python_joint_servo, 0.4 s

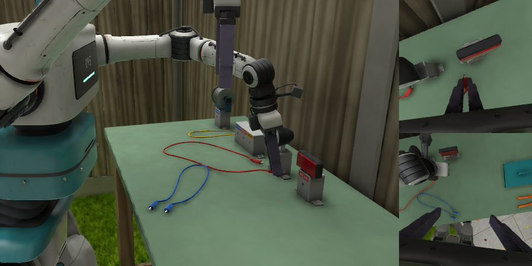R joints 134 15 -106 77 -48 97 -121, 437 -54 1182, 0 0 -100, 0 -100 0, 128. L joints 93 20 -100 76 83 -76 62, 594 100 907, 24 2 -97, 7 -100 0, 11. Torso joints 356. Base. Camera 376 -915 1350, 2 95 -32, 100 -1 1
right.servo_j([2.343, 0.254, -1.847, 1.347, -0.839, 1.695, -2.108])
right.gripper.move(0.128)
left.servo_j([1.629, 0.350, -1.738, 1.330, 1.444, -1.327, 1.078])
left.gripper.move(0.011)
torso.move(0.356)
base.move(0.000, 0.000, 0.000)

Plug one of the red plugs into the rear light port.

right.servo_j([2.346, 0.250, -1.844, 1.334, -0.835, 1.704, -2.112])
left.servo_j([1.597, 0.109, -1.756, 1.023, 1.457, -1.343, 1.254])
left.gripper.move(0.000)
torso.move(0.352)
